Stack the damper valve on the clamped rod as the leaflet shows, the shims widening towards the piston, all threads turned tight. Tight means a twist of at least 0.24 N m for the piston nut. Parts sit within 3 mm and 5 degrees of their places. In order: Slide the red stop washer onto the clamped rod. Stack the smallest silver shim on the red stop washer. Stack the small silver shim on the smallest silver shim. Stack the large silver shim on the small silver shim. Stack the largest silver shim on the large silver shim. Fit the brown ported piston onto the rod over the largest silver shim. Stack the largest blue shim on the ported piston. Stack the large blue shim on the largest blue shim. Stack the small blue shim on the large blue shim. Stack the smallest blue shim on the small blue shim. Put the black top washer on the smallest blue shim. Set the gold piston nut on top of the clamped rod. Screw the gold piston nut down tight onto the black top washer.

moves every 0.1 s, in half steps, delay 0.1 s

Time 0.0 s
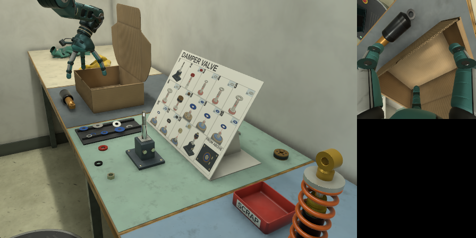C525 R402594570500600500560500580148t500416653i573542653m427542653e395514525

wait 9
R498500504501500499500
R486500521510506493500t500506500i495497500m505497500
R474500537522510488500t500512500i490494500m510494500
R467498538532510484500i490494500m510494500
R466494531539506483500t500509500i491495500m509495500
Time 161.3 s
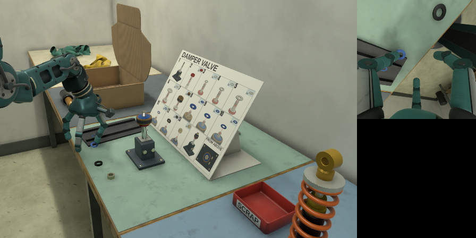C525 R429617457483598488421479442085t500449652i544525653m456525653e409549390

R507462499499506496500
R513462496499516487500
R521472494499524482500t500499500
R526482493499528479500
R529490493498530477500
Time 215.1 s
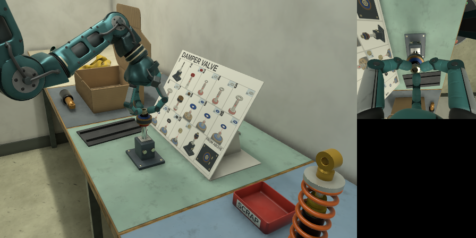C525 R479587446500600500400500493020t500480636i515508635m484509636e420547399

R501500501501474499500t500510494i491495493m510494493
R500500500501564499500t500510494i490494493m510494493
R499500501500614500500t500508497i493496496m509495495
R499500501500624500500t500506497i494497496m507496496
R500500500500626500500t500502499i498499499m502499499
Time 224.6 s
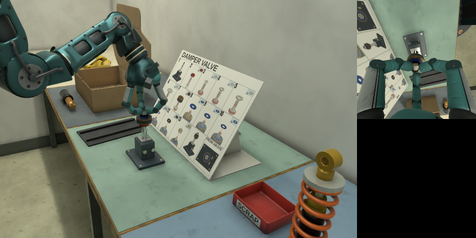C525 R479587446500600501406500535014t500483636i512507634m486508635e421546401

R501500499499578499500t500498500i501501500m499501500
R501500499497534500500t500498500i502501500m498501500
Rt500498500i502501500m498501500
Ri502501500
R500500500500492500500
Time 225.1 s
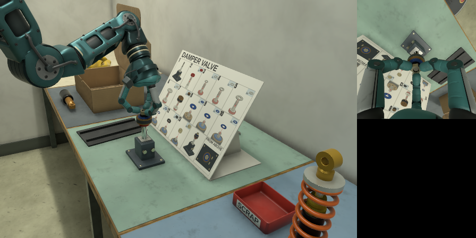C525 R479587446500600500431500573019t500481636i514508634m484509635e427543408

R500500500500450500500
R499502501500404500500i502501501
R499500499500380500500t500499500i502501501m499501500
R499498499500376500500t500503501i500500502m501499501
R500498497500376500500t500500501i497499502m503498502
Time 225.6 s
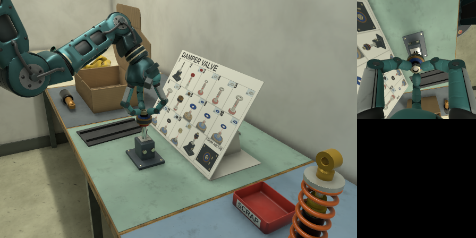C525 R479587446500600500401500514022t500480636i516509635m483510635e421546401

R501500499501392499500m503498501
R500502500501474499500t500501499i500500499m500500499
R500502500501564499500t500506497i496497496m504498496
R499500501500614500500t500510495i491495493m509495493
R500500500500626500500t500511495i489494493m511494493
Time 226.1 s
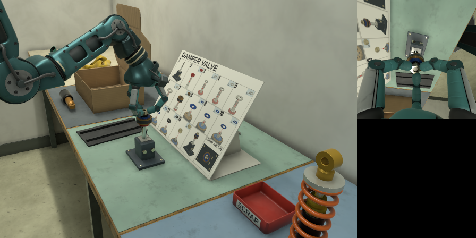C525 R479588446500600500400500491016t500482636i513508635m486508635e418547396

R500500500500626500500t500506496i494497496m507496496
R500500500500610500500t500500499i501500500m500500499
R501500499499526499500t500496500i505503502m496502501
R500500497500436500500i506504502m495503501
R499500499500386500500t500496501i506504502m495503502
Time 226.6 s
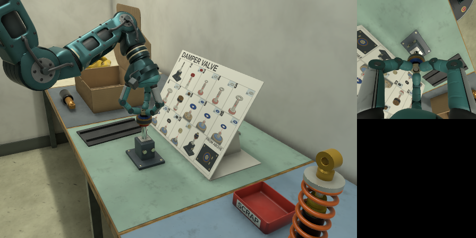C525 R479588447500600500416500555019t500481636i515509635m485509635e425544406

R499498499500376500500t500504500i498499501m501499501
R500498500500374500500t500506500
R501498501501392499500t500501500m504498500
R500500500501474499500t500501499i499500499m500500499
R497502500501564499500t500503498i497498498m503498498
